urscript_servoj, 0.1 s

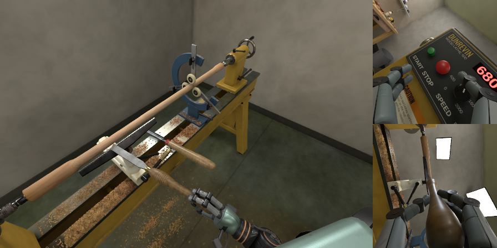R joints -47 6 119 -54 47 58, 320 -104 1115, 74 66 15, -7 -15 99, 13, tips 0 -16 144, 12 13 145, -12 15 145. L joints -58 25 97 -93 -91 -70, 101 576 1067, 38 88 27, 41 -43 80, 90, tips 0 55 146, 12 -53 146, -12 -52 147. Torso joints 896. Base. Head -17 46. Camera 125 -24 1659, 67 -20 -72, -29 -96 0
servoj([-0.8171, 0.1055, 2.0740, -0.9383, 0.8142, 1.0160]) # right
rq_move(230) # right
set_thumb([0.000, -0.016, 0.144]) # right
set_index([0.012, 0.013, 0.145]) # right
set_middle([-0.012, 0.015, 0.145]) # right
servoj([-1.0191, 0.4411, 1.6995, -1.6219, -1.5965, -1.2145]) # left
rq_move(72) # left
set_thumb([0.000, 0.055, 0.146]) # left
set_index([0.012, -0.053, 0.146]) # left
set_middle([-0.012, -0.052, 0.147]) # left
set_torso([0.896])
set_base([0.000, 0.000, 0.0000])
set_head([-0.2990, 0.8006])

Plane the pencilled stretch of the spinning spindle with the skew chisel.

servoj([-0.8152, 0.1052, 2.0708, -0.9298, 0.8191, 1.0094]) # right
rq_move(254) # right
set_thumb([0.000, 0.000, 0.137]) # right
set_index([0.012, -0.005, 0.136]) # right
set_middle([-0.012, -0.006, 0.134]) # right
servoj([-1.0377, 0.3601, 1.7660, -1.8239, -1.4958, -1.3080]) # left
set_thumb([0.000, 0.054, 0.146]) # left
set_base([0.000, 0.000, 0.0001])
